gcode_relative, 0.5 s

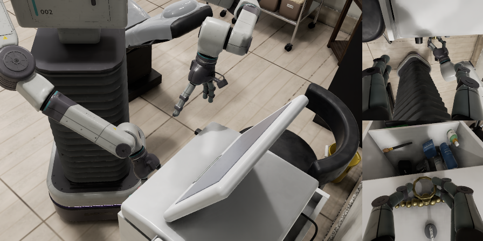R 479 283 664, 39 51 -77, -71 70 10, 35, tips 0 -27 145, 12 26 146, -12 25 146. L 365 371 962, 13 -16 -98, 63 -75 20, 126, tips 0 75 145, 12 -74 147, -12 -74 147. Camera 1142 204 1724, -68 12 -73, 10 99 7

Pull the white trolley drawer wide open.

T1 G91 G1 X-33.4 Y-33.7 Z0.0 A-0.9 B1.1 C0.2 S20.9
